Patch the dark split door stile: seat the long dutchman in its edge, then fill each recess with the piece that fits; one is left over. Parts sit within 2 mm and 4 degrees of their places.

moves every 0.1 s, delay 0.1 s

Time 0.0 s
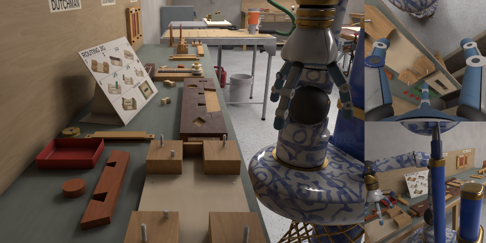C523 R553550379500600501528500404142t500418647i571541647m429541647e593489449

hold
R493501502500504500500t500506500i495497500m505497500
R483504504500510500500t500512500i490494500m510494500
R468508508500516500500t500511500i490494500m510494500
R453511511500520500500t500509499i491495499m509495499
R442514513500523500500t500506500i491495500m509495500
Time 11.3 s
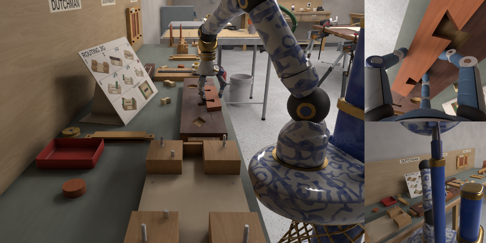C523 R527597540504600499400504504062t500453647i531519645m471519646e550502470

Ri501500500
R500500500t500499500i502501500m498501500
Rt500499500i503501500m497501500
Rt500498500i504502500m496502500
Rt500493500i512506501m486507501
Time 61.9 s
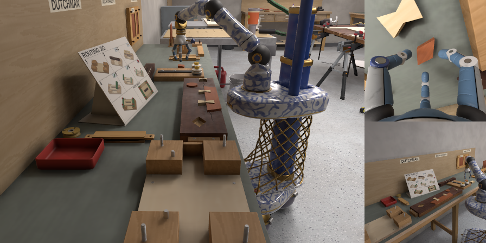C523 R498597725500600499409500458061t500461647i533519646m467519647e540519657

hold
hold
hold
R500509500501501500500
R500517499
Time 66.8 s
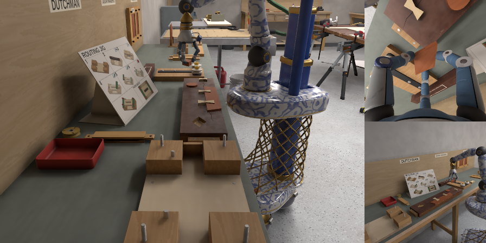C523 R504577618500600501402500482045t500468647i527515646m475514646e582490621

R505506433499504500500i493492497m506493497
R504506433499504500500
R504506433499504500500
R504506433499504500500e490508471
R504505433499504500500
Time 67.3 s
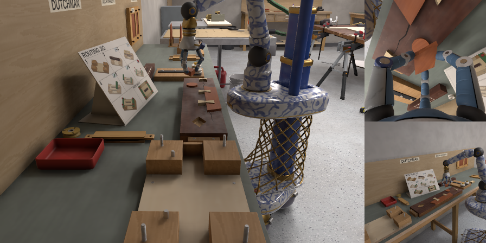C523 R507580579500600501401500490045t500468647i527515646m475514646e577493608

R504506432499503500500
R504506434499503500500
R504506434498503500500
R504506433499503500500
R504506433499503500500t500510497m505493498
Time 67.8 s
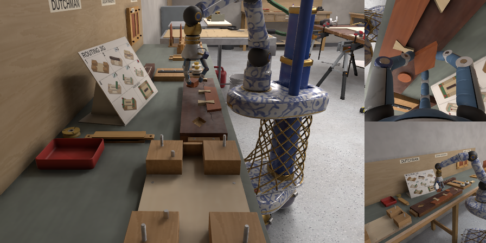C523 R509583544501600501400501496045t500468647i527515646m475514646e571501589

R504506436
R504506441499502501500
R503505455499502501500
R501503470499502500500
R500501485
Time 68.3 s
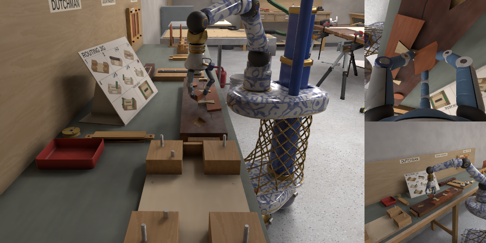C523 R511586516500600502400500500045t500468647i527515646m475514647e566513574

hold
hold
R499500500499500500500
R499500500 B500501500
B502508500
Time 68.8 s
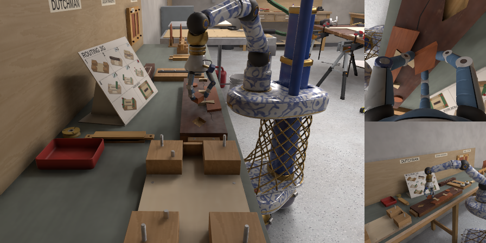C523 R511586512500600500400500501045t500468647i527515646m475514647e565515572

B506520500
B510533500
B512542501
B514547501
B513545500
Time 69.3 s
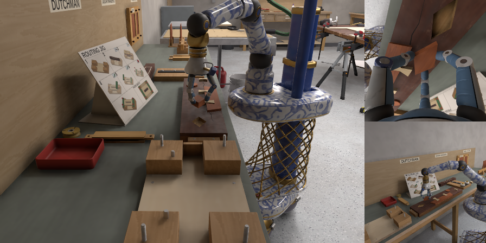C523 R512586496500600500400500501045t500468647i527515646m475514647e566515554

B512539500
B509529500
B505516500
hold
hold
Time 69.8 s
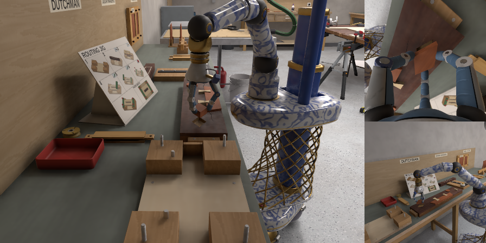C523 R512586479500600501400500501045t500468647i527515646m475514647e566515540

hold
hold
hold
R500500501
R499505502
